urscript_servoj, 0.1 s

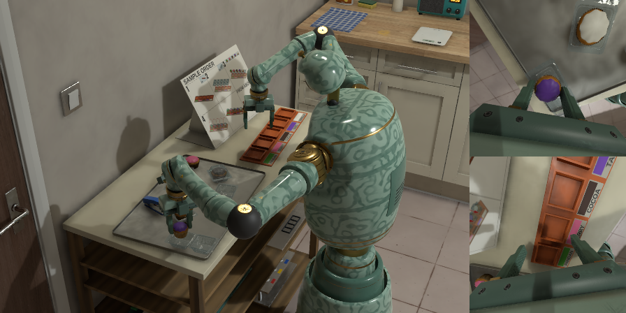R joints 140 42 -129 115 134 -81 142, 466 -210 95, 0 0 -100, -86 -52 0, 88. L joints 85 85 -69 112 128 -115 28, 426 444 71, 1 -1 -100, -60 -80 0, 51. Torso joints 236. Base. Camera -431 1733 1275, 39 -76 -53, -89 -45 -1
servoj([2.4372, 0.7286, -2.2541, 2.0090, 2.3368, -1.4148, 2.4776]) # right
rq_move(52) # right
servoj([1.4914, 1.4777, -1.2023, 1.9531, 2.2378, -2.0039, 0.4853]) # left
rq_move(138) # left
set_torso([0.236])
set_base([0.000, 0.000, 0.0000])

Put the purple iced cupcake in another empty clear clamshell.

servoj([1.4899, 1.4792, -1.2025, 1.9545, 2.2447, -2.0071, 0.4795]) # left
rq_move(139) # left
set_base([0.000, 0.000, 0.0001])
